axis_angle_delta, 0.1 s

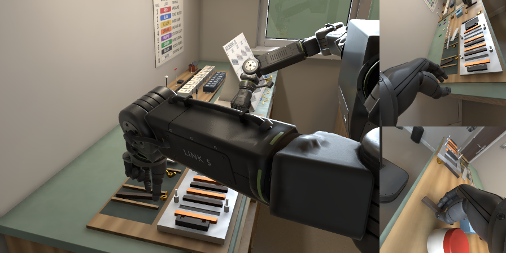R 396 -417 24, 0 0 -100, 25 97 0, 8, tips 13 28 104, 19 49 105, 5 48 105, -8 34 50, -18 33 45. L 452 302 173, 0 0 -100, -57 82 0, 19, tips 13 -24 104, 20 -55 105, 6 -55 105, -8 -33 55, -18 -33 50. Base. Camera 248 750 514, 27 -87 -41, -96 -30 0

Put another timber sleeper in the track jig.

right position: 0.0 0.0 0.6; gripper: 0.0; thumb: 0.1 0.9 -0.3; index: -0.1 -0.5 -0.2; middle: 0.0 -0.5 -0.2; ring: 0.0 0.1 -0.1; little: 0.0 0.0 -0.1
left position: 0.0 0.0 0.0; gripper: 1.8; thumb: 0.0 0.0 0.0; index: 0.0 0.0 -0.1; middle: 0.0 0.0 0.0; ring: 0.0 0.0 0.0; little: 0.0 0.0 0.0
base: 0.0 0.0 0.0
